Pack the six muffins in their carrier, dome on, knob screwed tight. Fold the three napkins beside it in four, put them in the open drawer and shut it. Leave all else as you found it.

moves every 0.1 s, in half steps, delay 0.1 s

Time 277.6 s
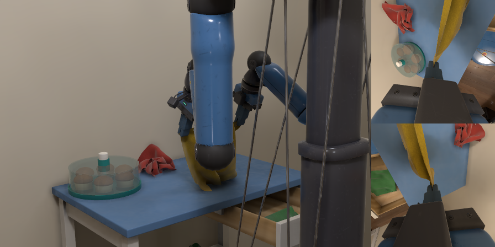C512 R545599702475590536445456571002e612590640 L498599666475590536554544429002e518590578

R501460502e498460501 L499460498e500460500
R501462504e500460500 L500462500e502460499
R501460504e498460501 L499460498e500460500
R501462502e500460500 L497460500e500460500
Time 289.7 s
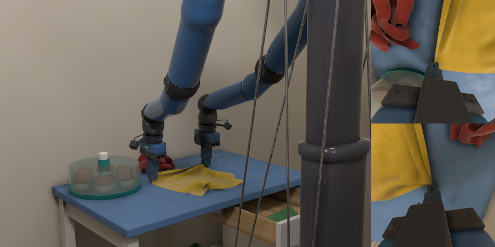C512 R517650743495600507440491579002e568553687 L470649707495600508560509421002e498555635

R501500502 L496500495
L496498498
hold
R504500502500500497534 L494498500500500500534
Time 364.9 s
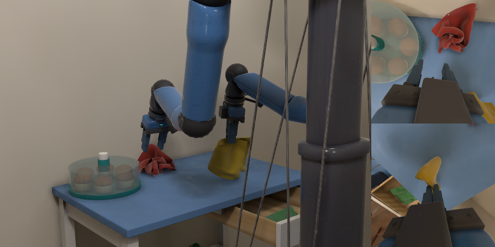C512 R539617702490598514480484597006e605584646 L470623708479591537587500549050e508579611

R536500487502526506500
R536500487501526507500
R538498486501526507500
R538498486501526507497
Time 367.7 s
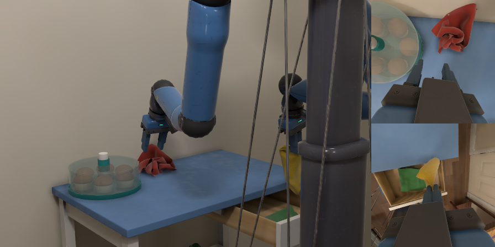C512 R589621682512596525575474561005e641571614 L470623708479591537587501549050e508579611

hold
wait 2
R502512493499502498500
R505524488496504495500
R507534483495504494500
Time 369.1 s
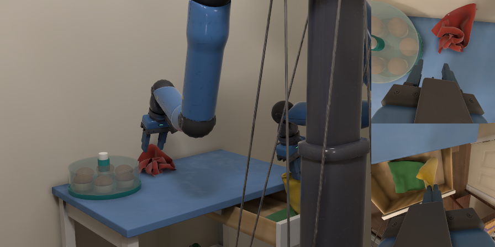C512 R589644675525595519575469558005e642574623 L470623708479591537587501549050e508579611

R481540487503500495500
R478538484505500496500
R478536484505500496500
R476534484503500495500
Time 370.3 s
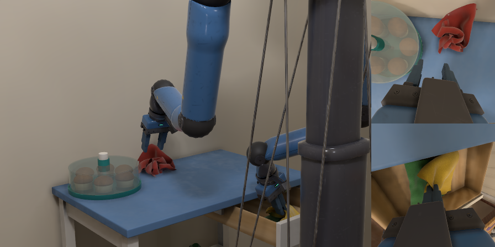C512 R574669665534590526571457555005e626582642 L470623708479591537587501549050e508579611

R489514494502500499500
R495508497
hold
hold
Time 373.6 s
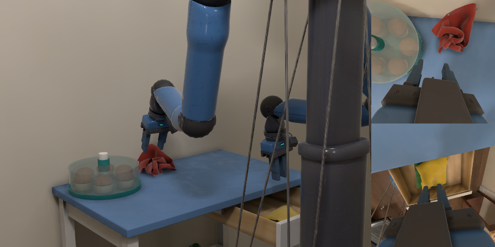C512 R574640670511599508579486560022e638577628 L470623708479591537587501549050e508579611

R500500500500500500512 L500500500500500500482
R498494504498494501500 L500500500499502498500
R493488514498486504500 L500502506496504498500
R490480525498478507500 L499506508493508498500
R487474530497472508500 L499508511490510498500
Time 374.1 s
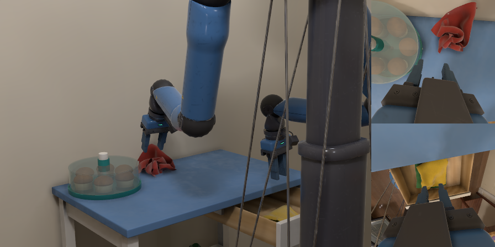C512 R573638672508599508574488566034e636577626 L471623709480592535588501547036e508578614

R485470534497468508500 L499508514489510496500
R485470534498468510500 L499506514489510496500
R485470534498468510500 L501506513489512496500
R485472534498468510500 L501506513489512496500
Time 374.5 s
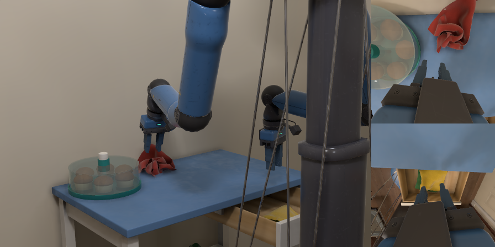C512 R570631679499600507557495582034e630578624 L470625712485595529592502540032e505575621

R485474534497468508500 L499506514489510496500
R483476536497466508500 L499508511489510496500
R480478541500466506500 L499508511489510496500
R477480547504468499500 L501506513489510496500
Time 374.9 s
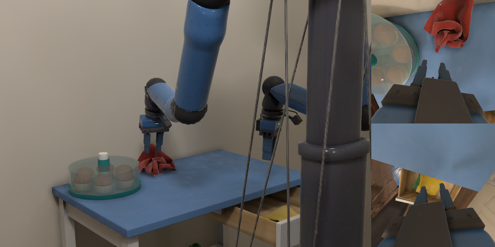C512 R566625687491600504534499594034e622581627 L470627715490597521595503532032e502571628

R475482551507468496500 L499506514489512496500
R475484554506466498500 L499506514489512496500
R475486554506466498500 L499506511489510496500
R475486554507468496500 L499506511489510496500
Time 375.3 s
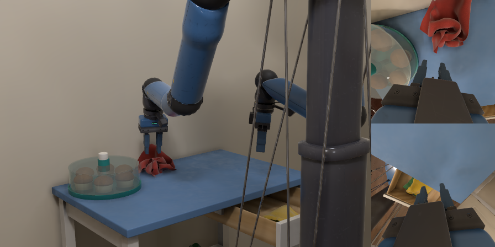C512 R561622699492599506509495599034e613583637 L470628718494599514597502523032e500565635

R475486554507468496500 L501506513489510496500
R475486554507466496500 L501506513489510496500
R475486551506468498500 L499506511490510498500
R477488547506472498500 L499504511492510497500
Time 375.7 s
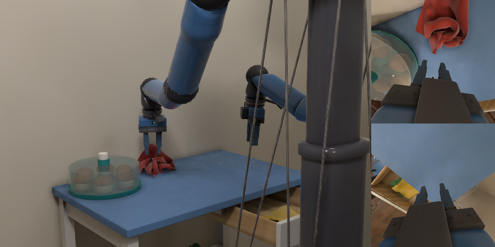C512 R555619711493599509483490598034e605584647 L470630720498600505599501515032e497557644

R482490537506478498500 L499504508493508498500
R485492526504484499500 L500502506496506498500
R492496515502490499500 L501500502496504498500
L500498500
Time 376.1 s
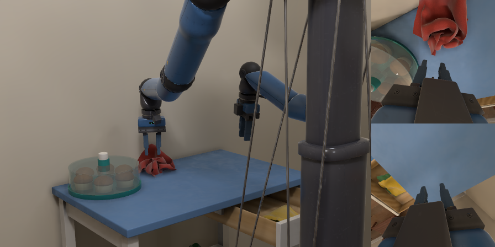C512 R551617719493599511468487594034e601583652 L470631722500600501600500509032e495551649

R500498500
hold
hold
R500506500 L500506500e502508499
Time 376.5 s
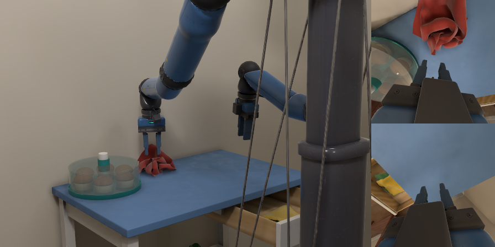C512 R551617719493599511467487594034e601583652 L470631722500600500600500509032e495551650

R500520500e502520499 L500520500e502522499
R502536499e502534499 L500534500e500536500
R500546500e503542497 L500544500e498540501
R500548500e503542497 L498548501e500538503
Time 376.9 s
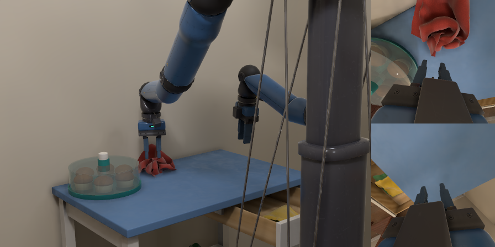C512 R551622719493599511467487594034e601587652 L470636722500600500600500509032e495555650

R500542500e502542499 L498544501e498538501
R500532500e500542500 L500532500e502546496
R500516500e498526501 L502516499e503534495
hold
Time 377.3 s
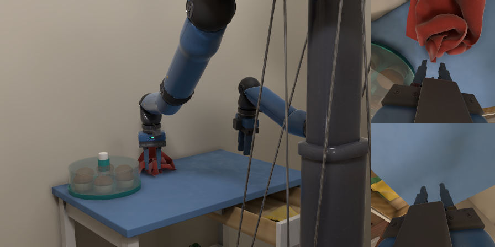C512 R551632719493599511467487594034e601598652 L470646722500600500600500509032e495566649

hold
R502500499
hold
hold
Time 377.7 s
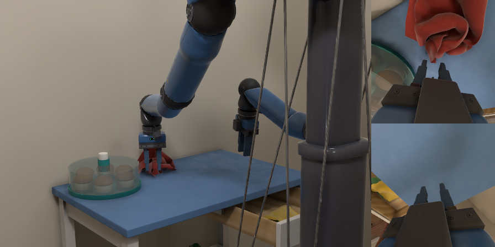C512 R551632719493599511467487594034e601598652 L470646722500600500600500509032e495566649

L501514502500494500500
L503532500500490500500
L504528499500492500500
hold
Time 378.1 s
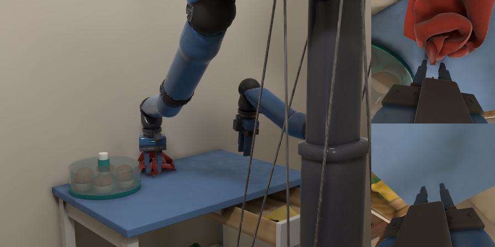C512 R551632719493599511467487594034e601598652 L470650722500600500599500514032e495562652

hold
hold
hold
hold
L500504500
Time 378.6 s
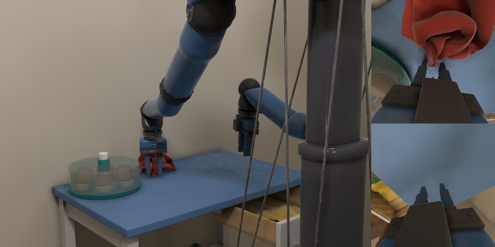C512 R551632719493599511467487594034e601598652 L470650722500600500599500514032e495562652

L500506500
L500506500
L500506500
L500504500
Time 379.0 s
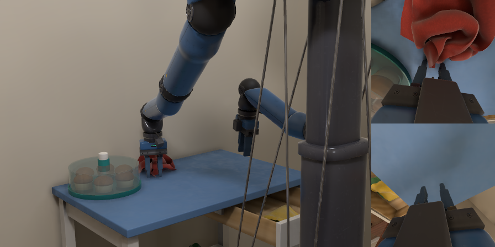C512 R551632719493599511467487594034e601598652 L470652722500600500599500514032e494560653

hold
L500502500
hold
hold
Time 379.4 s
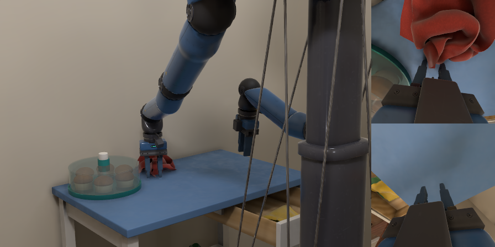C512 R551632719493599511467487594034e601598652 L470652722500600500599500514032e494559654

hold
L500502500500500500497
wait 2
L500502500500500500497
hold
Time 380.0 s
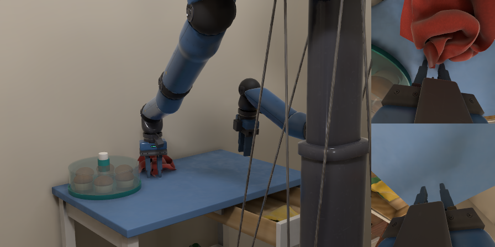C512 R551632719493599511467487594034e601598652 L470652722500600500599500514029e494559654

L500502497500500500497
hold
L500502500500500500497
hold
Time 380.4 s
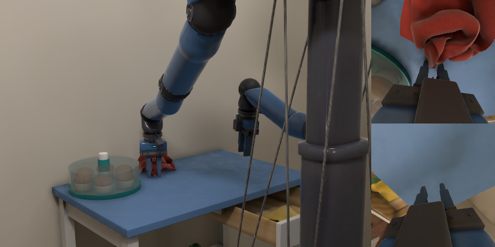C512 R551632719493599511467487594034e601598652 L470652722500600500599500514021e494560654

L500502500500500500497
hold
L500502500500500500497
hold
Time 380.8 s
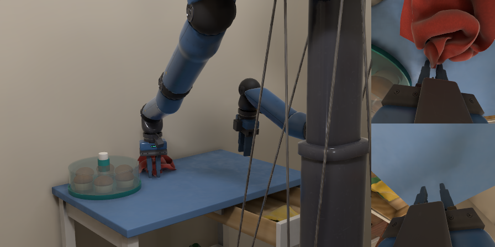C512 R551632719493599511467487594034e601598652 L470652722500600500599500514016e494559654

L499502498500500500497
hold
L500502500500500500497
hold
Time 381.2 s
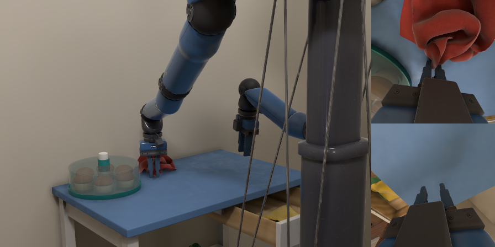C512 R551632719493599511467487594034e601598652 L470652722500600500599500514012e494559654

hold
hold
hold
L502494496
L502486493
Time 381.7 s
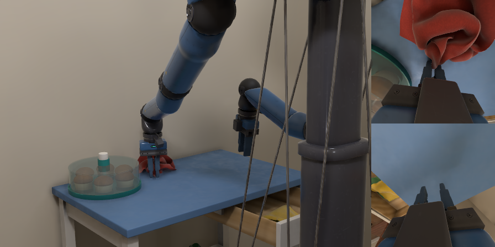C512 R551632719493599511467487594034e601598652 L470652722500600500599500514010e494561653

L505480488500500500497
L508472485
L513476478497500500500
L515482474494500500500
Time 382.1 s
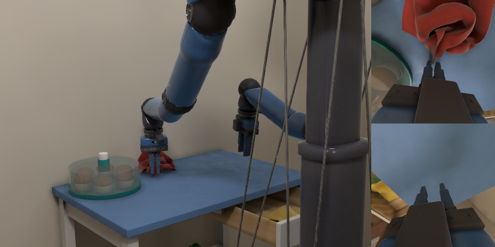C512 R551632719493599511467487594034e601598652 L472647720500600500599500514009e496569647

L513486475494500500500
L511488480494500500497
hold
L502498499
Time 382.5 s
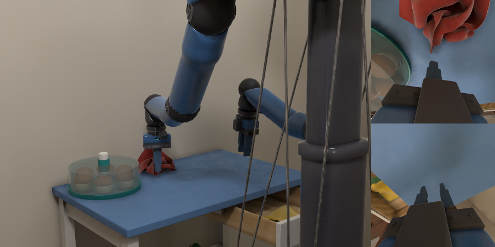C512 R551632719493599511467487594034e601598652 L475644715500600496599500514000e499574642

hold
L495500507503500500534
L486498523
L481498533506498500500
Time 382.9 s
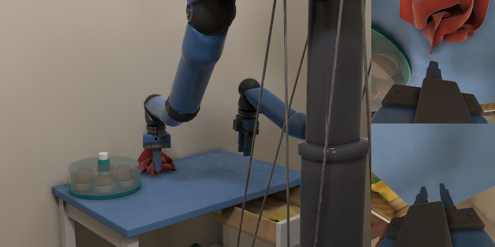C512 R551632719493599511467487594034e601598652 L473644717500600497599500514007e498572644

L481498530506498500500
L487500519
L495498510503500500500
hold
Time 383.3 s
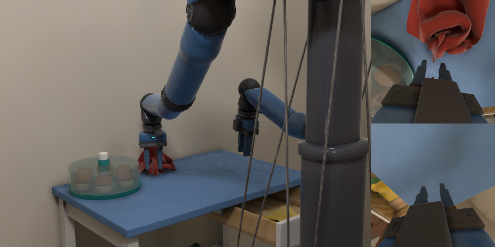C512 R551632719493599511467487594034e601598652 L470644722500600500599500515034e496567648

hold
hold
L501510502500498500490
L501522502
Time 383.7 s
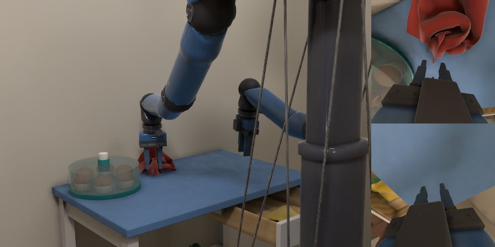C512 R551632719493599511467487594034e601598652 L470645722500600500599500516034e496567648

L504526502500498500500
L503524500500496500500
L503518500
L503514500500498500500
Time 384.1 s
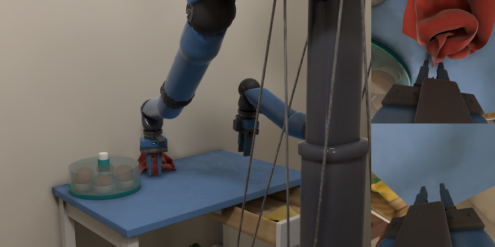C512 R551632719493599511467487594034e601598652 L471650722500600500598500518024e495565650

L502508499
L500502500
hold
hold
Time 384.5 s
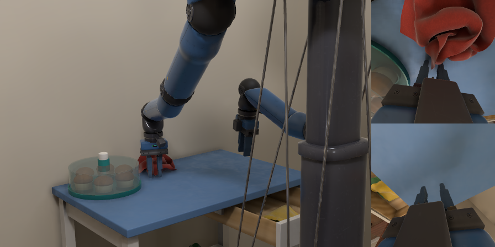C512 R551632719493599511467487594034e601598652 L471652722500600500598500518024e495563652

L500498500500500500497
hold
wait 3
L500500500500500500497
hold
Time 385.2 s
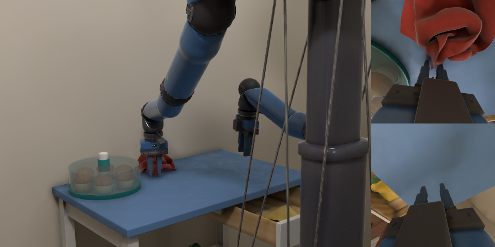C512 R551632719493599511467487594034e601598652 L471652722500600500598500518018e495563652

L502500499500500500497
hold
L500500500500500500497
L500498500
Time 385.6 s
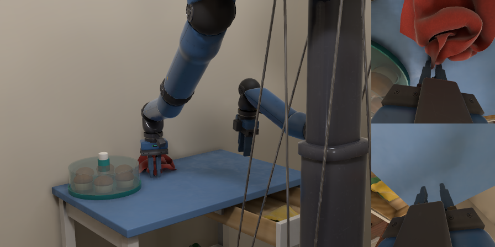C512 R551632719493599511467487594034e601598652 L471652722500600500598500518012e495563652

L500498500500500500497
hold
L500498500500500500497
hold
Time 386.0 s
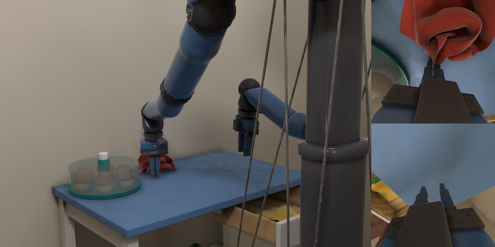C512 R551632719493599511467487594034e601598652 L471652722500600500598500518005e495563652

hold
hold
hold
L500500500
R498498501 L502492499
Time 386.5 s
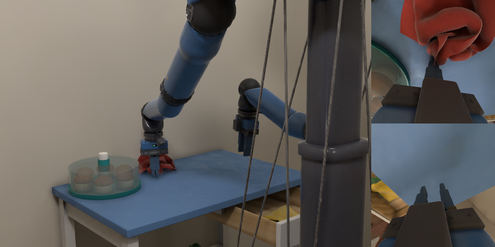C512 R551632719493599511467487594034e601598652 L471652722500600500598500518002e495563652

R494498502500498500500 L506478492
R490496504500496500500 L514468483
R487494503500496500500 L523464472501498502500
R484492503503496500500 L529462464503496500500
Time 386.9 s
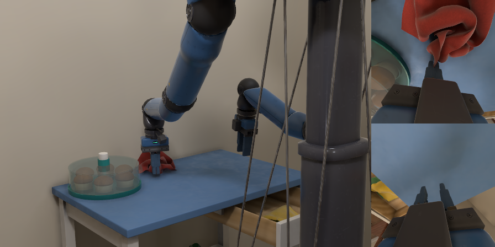C512 R549631720493599511465487593034e600598654 L473646719500600500598500519002e499573643

R486494505503496500500 L534464460503494500500
R484494506500496500500 L535468458
R484494506500494500500 L535470458500496500500
R484494506 L534472457503494500500
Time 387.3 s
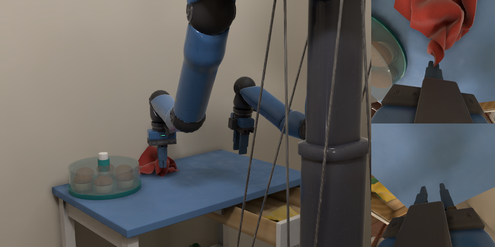C512 R546630721492599512462486592034e598597656 L481639711499600502598500522002e504583631

R484494506500496500500 L529474454
R484494506500494500500 L525476449503500500500
R486494505 L519480446503504500500
R486494505503496500500 L514484443503508500500
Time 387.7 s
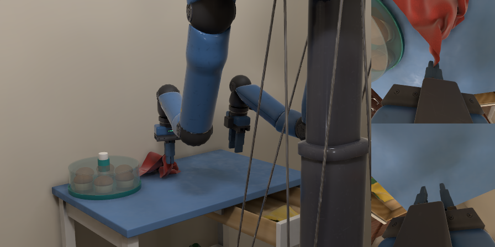C512 R542629722492599511459486590034e595597658 L487633700499600505597500523002e508590620

R484494506503494500500 L510486441504510499500
R484494506 L508488442506512500500
R484494506500496500500 L508488442504510502500
R484494506500494500500 L507488441503510500500
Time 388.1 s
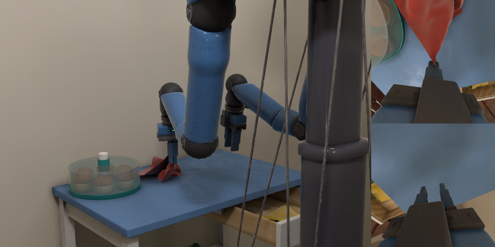C512 R539628723492599512456485589034e593596660 L489630687499600509599500515002e511595607

R486494505 L507488441503510500500
R487494506502496499500 L508488445504510502500
R487494506502496499500 L509490450504508502500
R490496504501496502500 L507492457503506500500
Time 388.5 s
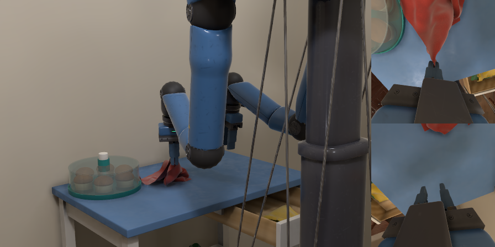C512 R536626725492599513453485587034e591595662 L491627675499599512600500508002e514598595

R491496502 L504494468502506499500
R494498502 L503496482
L502498493
hold
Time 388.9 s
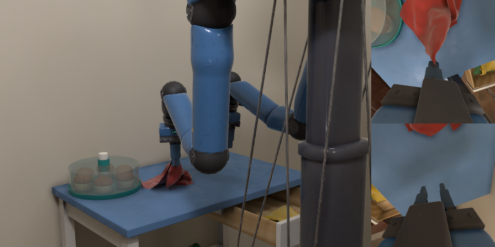C512 R534626725491599513452484586034e590595663 L492626668500599514600500505002e516598590

hold
hold
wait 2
R496498498498508501500
R489498499497518503500
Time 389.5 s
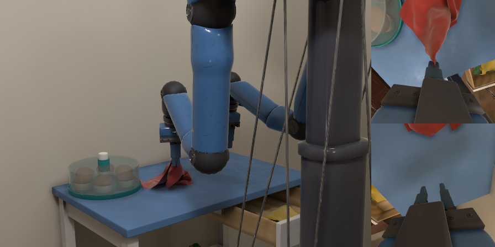C512 R534626725491599513452484587034e590595663 L492626668500599514600500505002e516598591

R484498500497524503500
R482500500495530504500
R480498499497532505500
R479498500497532505500
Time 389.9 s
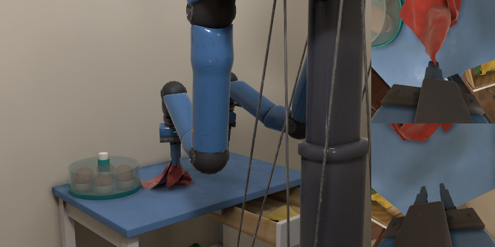C512 R530626725491599512471486595034e587594664 L492626668500599513600500505002e516598591

R479498500495534504500
R480498499494534505500
R480498499495532507500
R479498500497532505500
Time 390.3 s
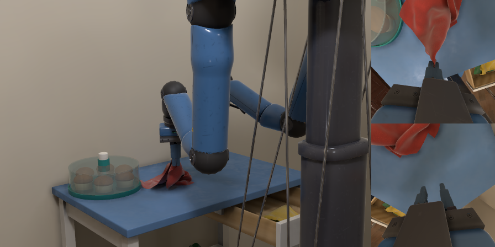C512 R526625725490599511497489599034e585593666 L492626668500599514600500505002e516598591

R480498499497532505500
R480498499497532505500
R479498500494532505500
R479496500494532505500
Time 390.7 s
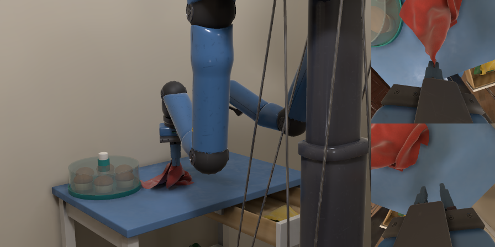C512 R521625725488599510522492597034e582592667 L492626668500599514600500505002e516598591

R479498500497532505500
R482500500497532505500
R483498499497530505500
R484496500495526504500
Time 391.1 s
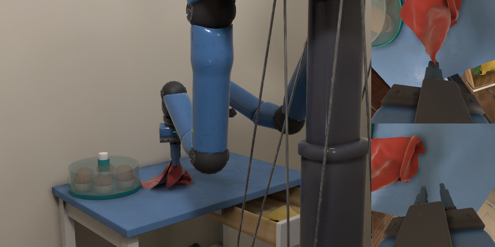C512 R516625725487599510546497589034e580591668 L492626669500599513600500505002e516598591

R487498501497520503500
R492500499498514501500
hold
R497498500501502502500
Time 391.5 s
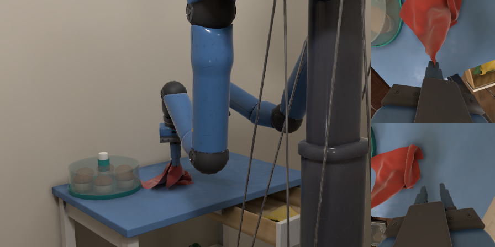C512 R514625725486599510558500582034e579590669 L492626669500599513600500505002e516598591

R500498500
hold
hold
hold
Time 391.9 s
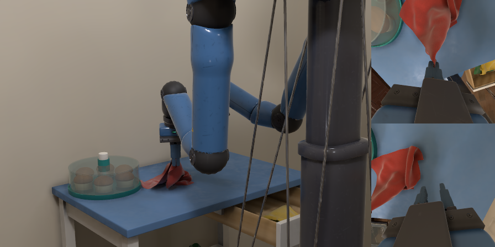C512 R514625725486598510558500581034e579590669 L492626668500599514600500505002e516598591

R493502504499492498500 L512504492500494500500
R485504507497482497500 L528510484497484500500
R479504513499474496500 L540516476494478500500
R476504515499470496500 L547520472494474500500
